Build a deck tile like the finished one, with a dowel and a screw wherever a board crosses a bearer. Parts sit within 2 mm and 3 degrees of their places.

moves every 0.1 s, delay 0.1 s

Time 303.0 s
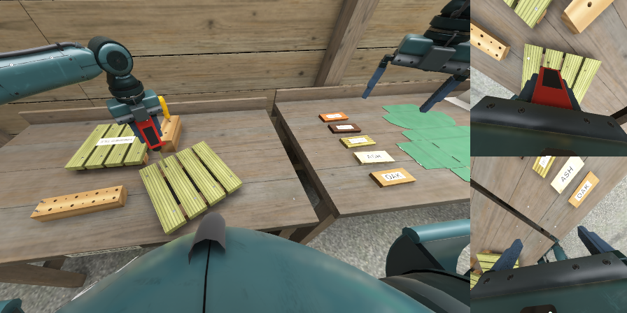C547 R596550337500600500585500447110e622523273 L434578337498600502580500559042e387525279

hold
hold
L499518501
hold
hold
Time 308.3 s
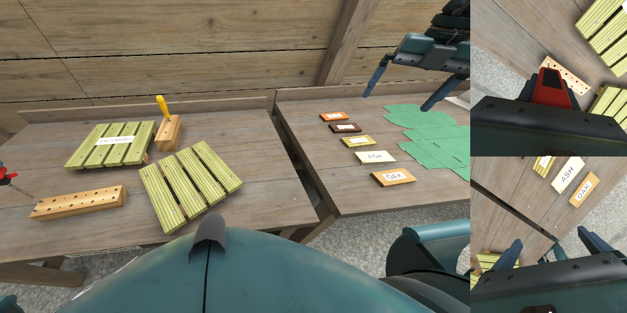C548 R596550337500600500585500447110e623523273 L347575303500600500581500558042e364533231

L500499500
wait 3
L501503498501500501500
L502508497502500502500
L502508497
L501506499
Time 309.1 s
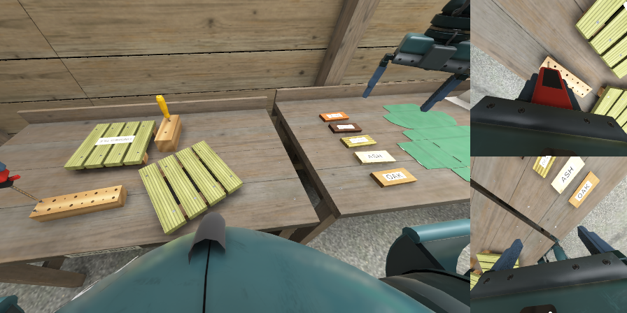C548 R596550337500600500585500447110e623523273 L347578302498600502581500558042e364534229

L500505500
L500507499
L500507499500500500500
L499507499
hold
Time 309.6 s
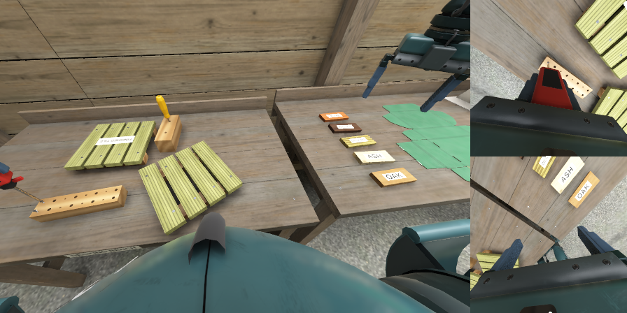C548 R596550337500600500585500447110e622523273 L348579302498600503581500558042e363535228

hold
hold
hold
L499503499
L500500499
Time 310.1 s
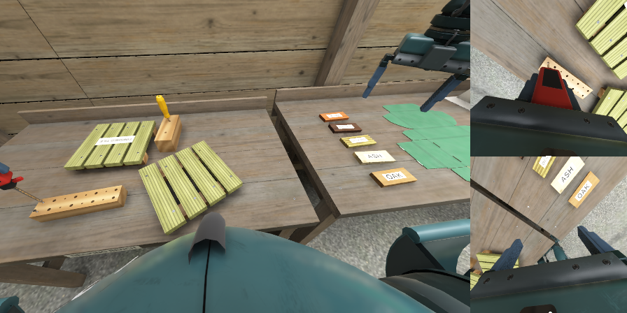C548 R596550337500600500585500447110e622523273 L347579302498600503581500558042e363535228

L500497500
L500494500
L500489500
L500486500
L500484500
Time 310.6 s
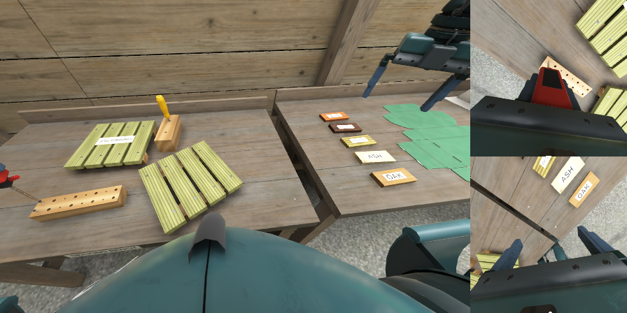C548 R596550337500600500585500447110e623523273 L347576302498600502581500558042e364534228

L501482500
L501481500
L500483500
L500490500
hold
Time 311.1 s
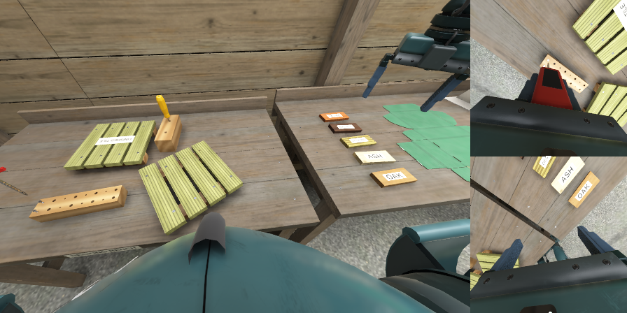C548 R596550337500600500585500447110e623523273 L347568302498600502581500558042e364533229

hold
L500506500
L500512500
L500516500
L500516500
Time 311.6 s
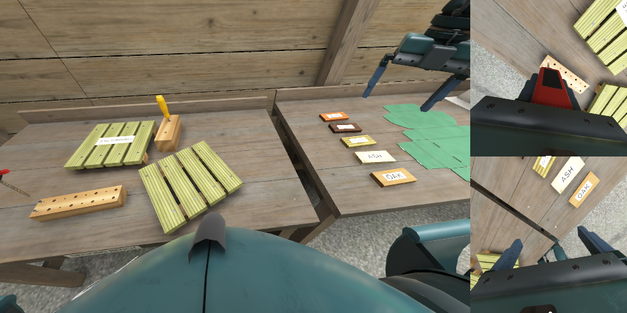C548 R596550337500600500585500447110e623523273 L348571302498600502581500558042e364533229

L499515500
L499512500
L500509500
L501506500
L501505500
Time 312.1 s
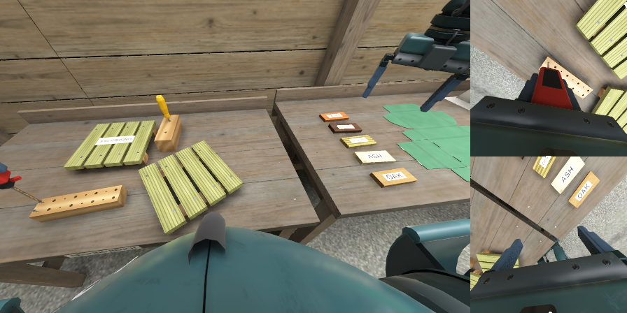C548 R596550337500600500585500447110e623523273 L347578302498600502581500558042e364535228

L501507501
hold
hold
hold
hold
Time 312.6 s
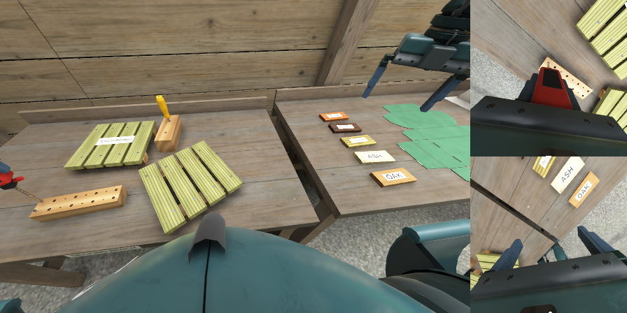C548 R596550337500600500585500447110e622523273 L347579302497600502581501558042e363535228

L500502500
L499500500
L499497500
L500493500e501495501
L501489500
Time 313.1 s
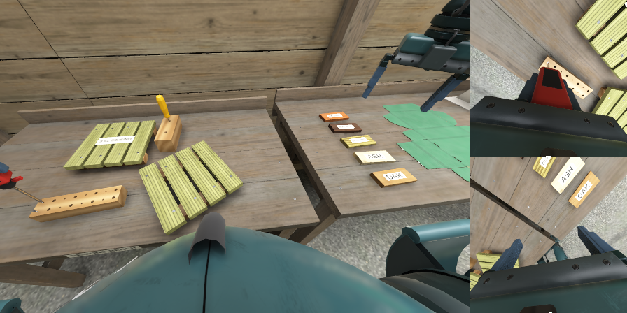C548 R596550337500600500585500447110e623523272 L348579302498600502581500558042e364535228

L501487500
L500485500
L500482500
L501481500
L501483500
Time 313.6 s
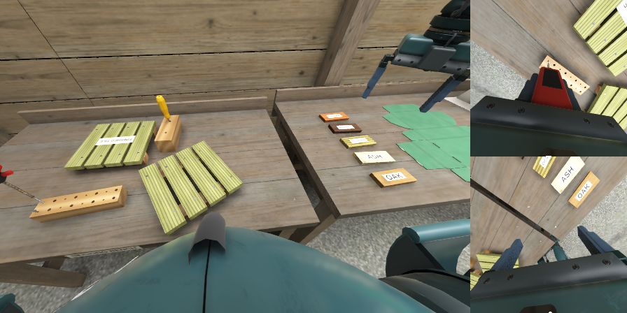C548 R596550337500600500585500447110e623523272 L348571302498600502581500558042e364533229

L500490500
L500496500
hold
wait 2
L509493504499500499500
L520487509
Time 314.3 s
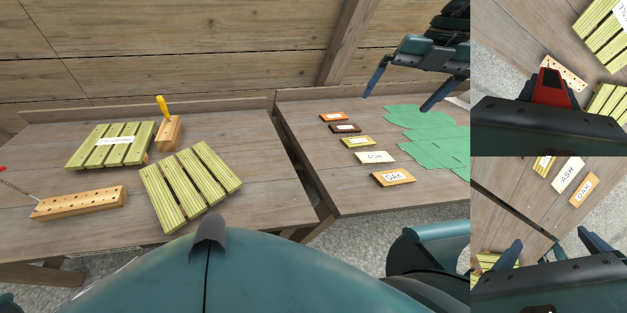C548 R596550337500600500585500447110e623523272 L348568302498600502581500558042e364532230

L534486516499500499500
L544489519498500499500
L548493522e505490521
L549495523
L549497523
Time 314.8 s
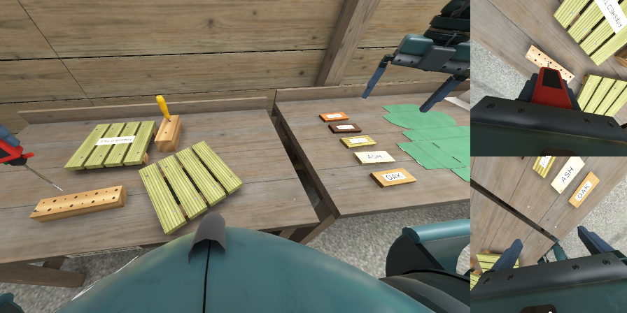C548 R596550337500600500585500447110e623523272 L366563310499600500581501558042e365529239

L549499522
L549499522
L550499523e513491529
L550499523e516490531
L549498523e518491531
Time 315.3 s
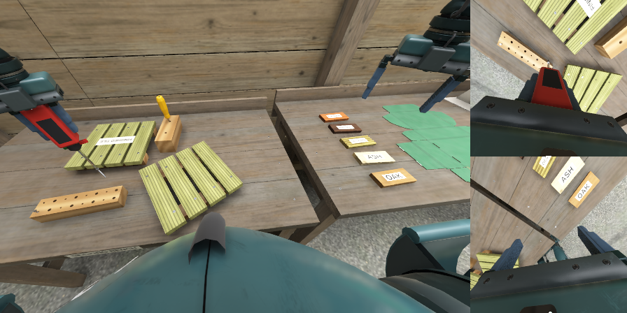C548 R596550337500600500585500447110e623523272 L396563324500600500581501558042e373524257

L548499522e520492531
L548499522e523493532
L549499522e526494532
L549498523e529493531
L549499523
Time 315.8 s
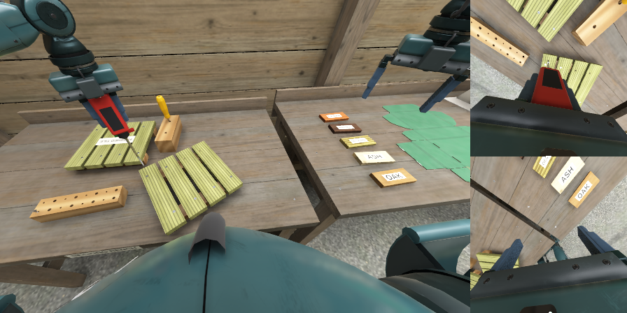C548 R596550337500600500585500447110e623523272 L422563336500600499581501558042e386520275

L548499522
L541500518
L533501515
L524504511
L517506508501500500500
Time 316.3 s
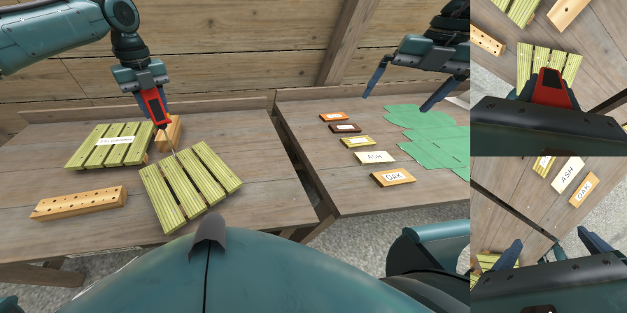C548 R596550337500600500585500447110e623523272 L444563347500600499581500558042e402520288

L508504504
hold
L500499499
hold
hold
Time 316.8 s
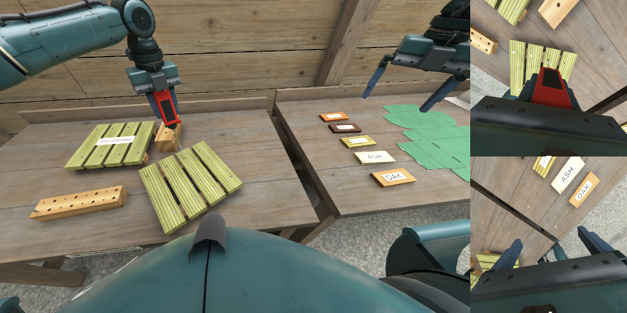C548 R596550337500600500585500447110e623523272 L447565348500600500581500558042e403520289

hold
L501504498501500500500
L502508496502500501500
L501509496502500501500e496500498
L500508498e497500498
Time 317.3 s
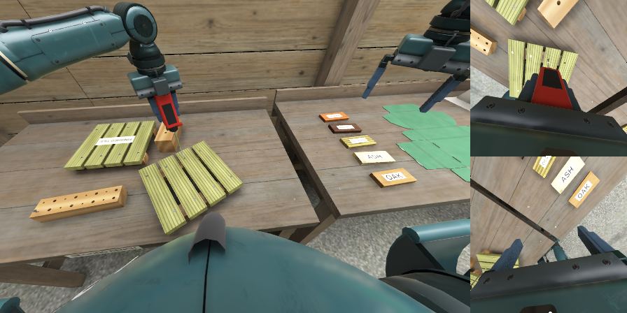C548 R596550337500600500585500447110e623523272 L448568347499600502581500558042e402521288

L500510499e499504501
L500513500e499506501
L500512500e499505501
L500510500e499503500
L500508500e500503501
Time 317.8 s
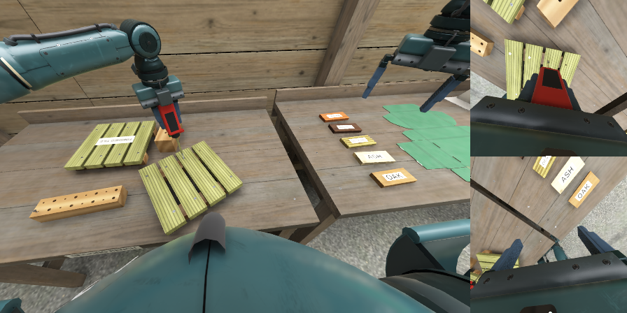C548 R596550337500600500585500447110e623523272 L448574347499600502581499558042e401523288

L500509500
L500510500
hold
hold
L499510500
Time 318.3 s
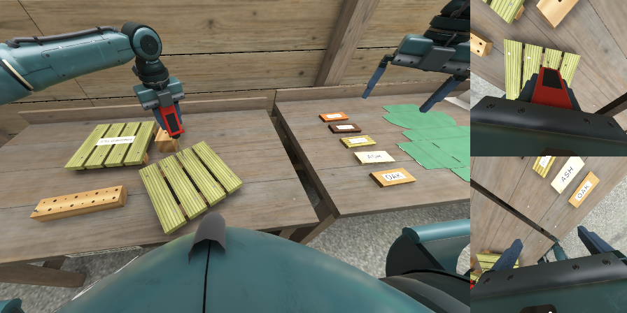C548 R596550337500600500585500447110e623523273 L448574347499600503581499559042e401523289

L500513500
L500515500
L500516500
L500517501
L500517501
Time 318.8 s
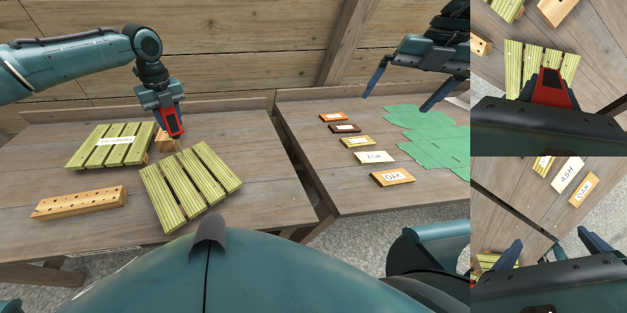C547 R596550337500600500585500447110e622523273 L448575348498600503581500559042e401524289

L500517500
L500518500
hold
L499518501
hold
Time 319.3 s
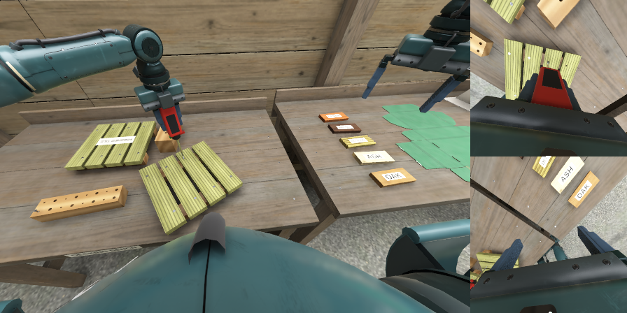C547 R596550337500600500585500447110e622523273 L448575348498600503581500559042e401524289

L500518501
hold
L500518501
hold
L500518501
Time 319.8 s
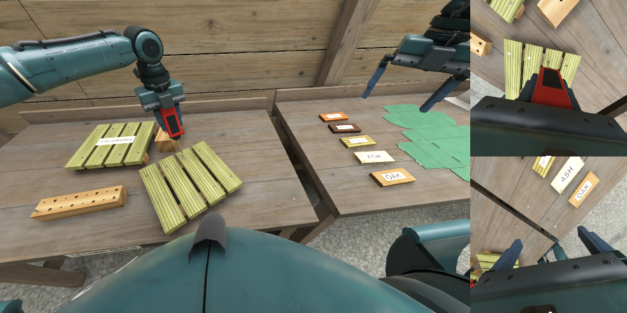C547 R596550337500600500585500447110e622523273 L448576348498600503581500559042e401524289

L500518500
L500518500
L500518501
L499518501
L500518501
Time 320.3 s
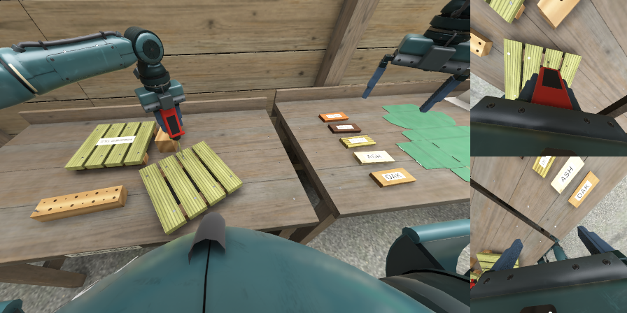C547 R596550338500600500585500447110e622523273 L448576348498600503581500559042e401524289

L500518501
L500519501
hold
hold
hold
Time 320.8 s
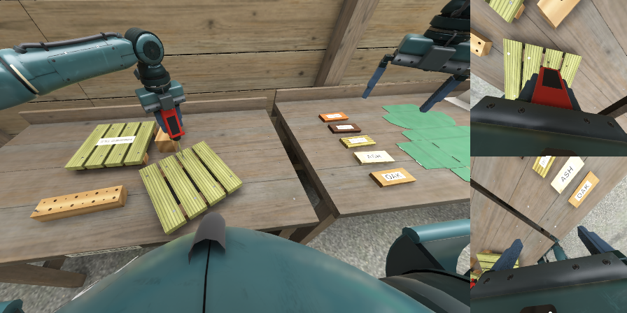C547 R596550338500600500585500447110e622523273 L448577348498600503581500559042e401525289

L500518500
L500518500
L500519501
hold
hold
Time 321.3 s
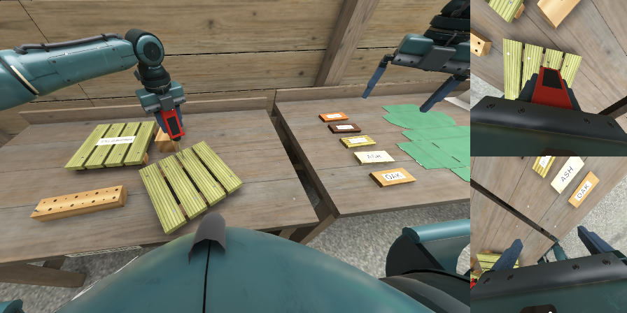C547 R596550338500600500585500447110e622523273 L448577348498600503580500559042e401525289

hold
L500518500
L500519500
hold
hold
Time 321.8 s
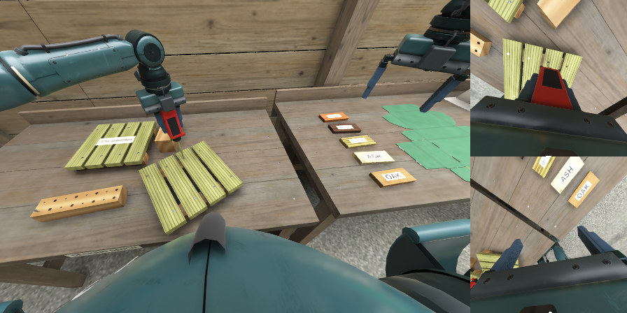C547 R596550338500600500585500447110e622523273 L448577348498600503580500560042e401525289

L499518501
L499518501
L500519501
hold
hold
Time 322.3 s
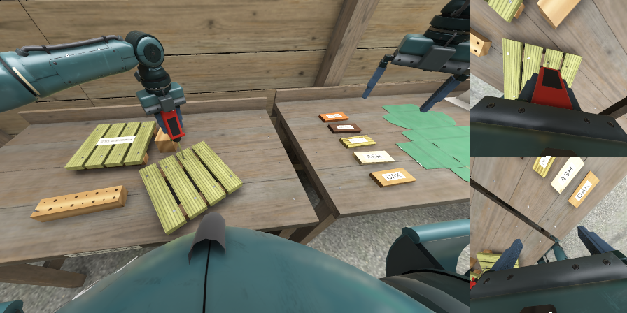C547 R596550338500600500585500447110e622523273 L448578348498600503580500560042e401525289

hold
hold
L500518501
L500519501
hold
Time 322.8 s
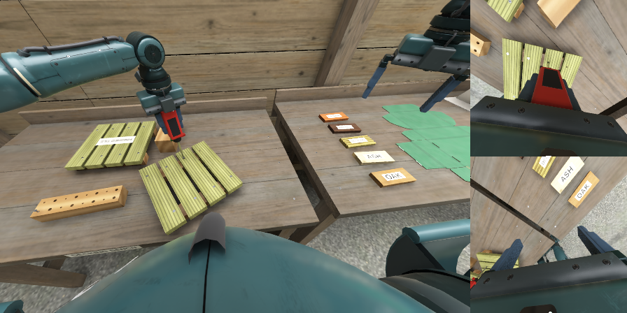C547 R596550338500600500585500447110e622523273 L448578348498600503580500560042e401525289

hold
hold
hold
L500518500
L500519500
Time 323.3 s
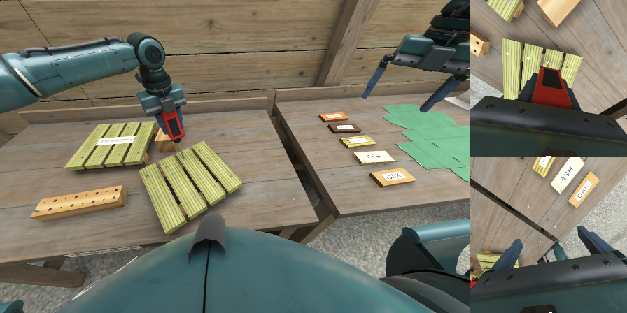C547 R596550337500600500585500447110e622523273 L448579348498600503580500560042e401526289

hold
hold
L499518501
L499518501
L500519501
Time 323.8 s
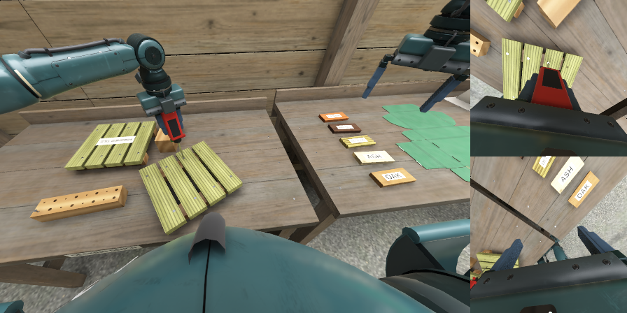C547 R596550338500600500585500447110e622523273 L448579348499600503580500560042e400526289

hold
hold
hold
hold
L500519501
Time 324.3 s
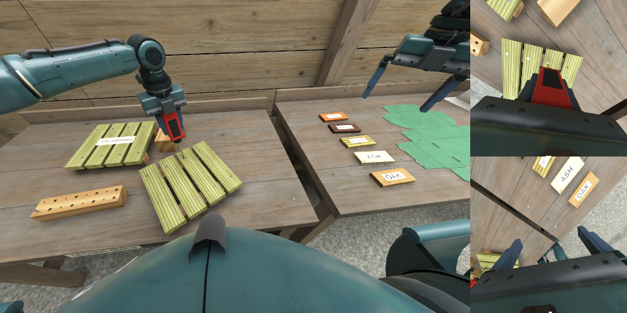C547 R596550338500600500585500447110e622523273 L448579348498600503580500560042e401526289

hold
hold
hold
hold
L500519500
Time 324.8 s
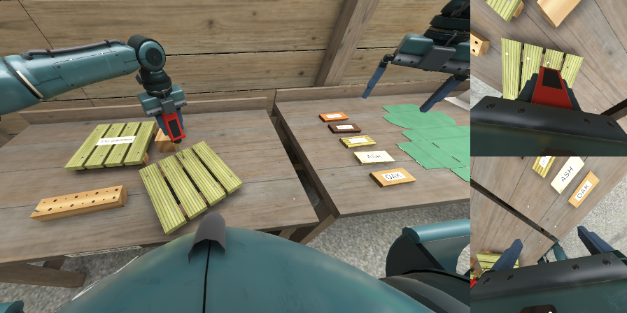C547 R596550338500600500585500447110e622523273 L448580348498600502580500561042e401526290

hold
hold
L499519501
hold
hold
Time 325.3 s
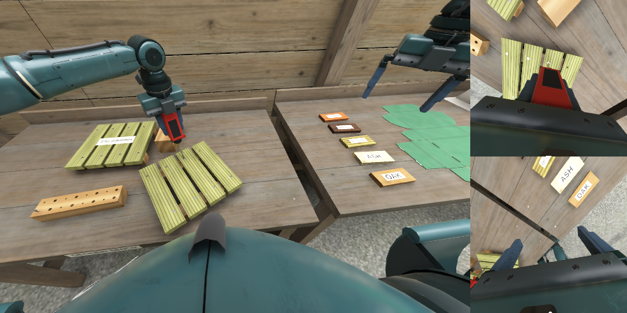C547 R596550338500600500585500447110e622523273 L448580348499600503580500560042e400526289

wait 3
L500509500
L500500500
L496491498
L490486494
L478486488
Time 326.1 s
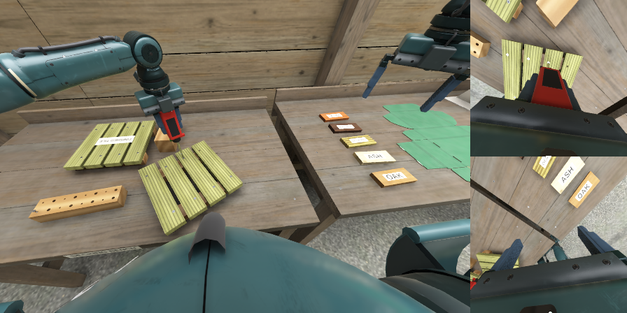C548 R596550337500600500585500447110e622523272 L446576346499600503581499558042e398525287

L469492484
L460496480499500500500e469498474
L455498477e467499469
L453498476e468502467
L453499476e470504465
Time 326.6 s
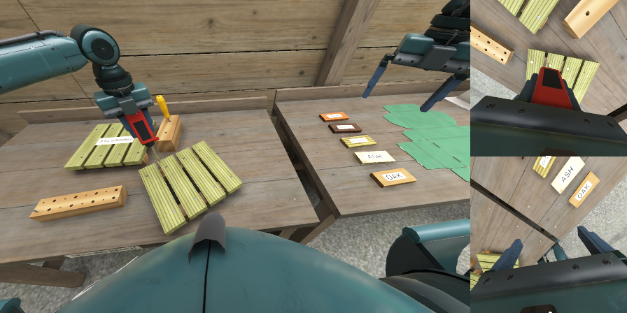C548 R596550337500600500585500447110e623523273 L427574336499600502581499558042e386524276

L454499476499500500500e474505466
L454499476e477504465
L454498476
L453498476
L453498476
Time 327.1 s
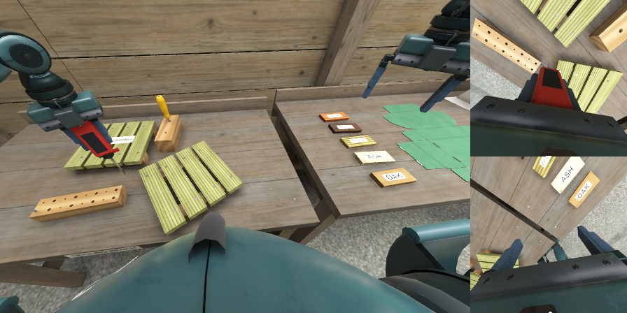C548 R596550337500600500585500447110e623523272 L402574323499600502581500558042e372527257

L454499476499500500500
L454499476
L454499476
L454498476
L454498476499500500500
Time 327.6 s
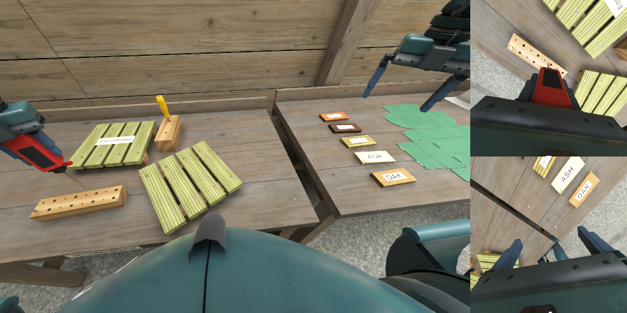C548 R596550337500600500585500447110e623523272 L377574310500600501581500558042e365532238

L455499476
L457499477
L463500481500500500500
L471501485
L479504489
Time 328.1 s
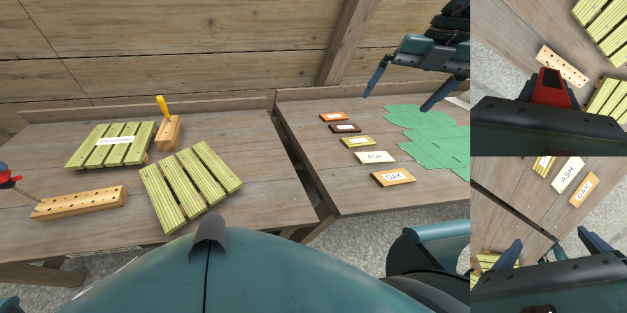C548 R596550337500600500585500447110e623523273 L354574298500600500582500558042e363535226

L485505492
L492504496
hold
hold
hold
hold
